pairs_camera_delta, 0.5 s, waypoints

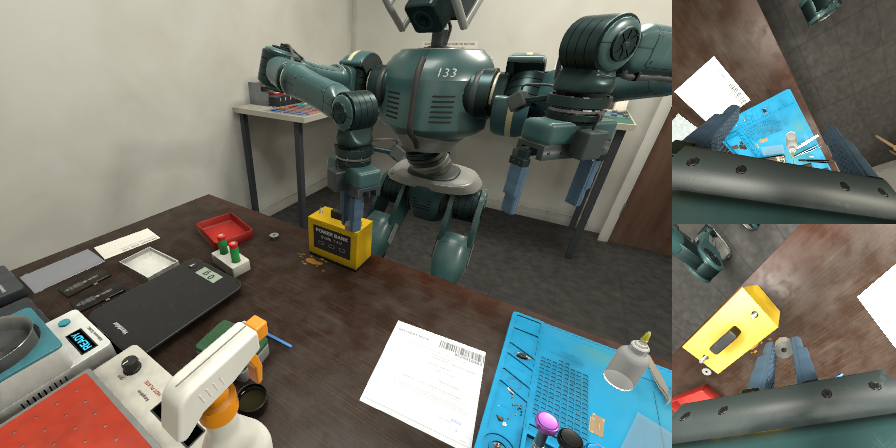R 30 -4 636, -1 88 48, 49 43 -76, 21. L 315 -36 493, -1 88 48, 97 -12 23, 110. Base. Camera 436, 0 -88 -48

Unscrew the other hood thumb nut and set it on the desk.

R: position x=-23 y=+61 z=-18 rotation rx=-0.5 ry=+50.4 rz=+27.6 grip=-11 | L: position x=+0 y=+0 z=+0 | base forward=+0 left=+0 turn_left=+0.0
